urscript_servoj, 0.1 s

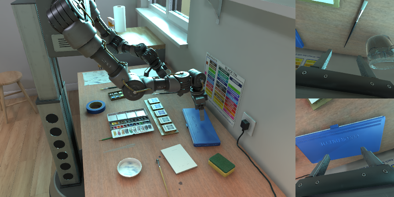R joints 32 1 -6 63 -12 -83 23, 644 -230 83, 20 -2 -98, 10 99 0, 90. L joints 28 17 -53 94 -18 -79 73, 556 109 108, 55 5 -83, -4 100 3, 73. Torso joints 853. Base. Camera 205 -1149 786, 15 83 -53, 98 -18 0
servoj([0.5535, 0.0172, -0.0975, 1.1045, -0.2163, -1.4536, 0.3977]) # right
rq_move(47) # right
servoj([0.4824, 0.2947, -0.9328, 1.6439, -0.3187, -1.3739, 1.2825]) # left
rq_move(86) # left
set_torso([0.853])
set_base([0.000, 0.000, 0.0000])

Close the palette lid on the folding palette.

servoj([0.4476, 0.0172, -0.2129, 1.3632, -0.1889, -1.4932, 0.4558]) # right
servoj([0.3954, 0.2345, -0.8034, 1.8060, -0.3552, -1.5930, 1.1928]) # left
rq_move(45) # left
set_base([0.000, 0.000, 0.0005])
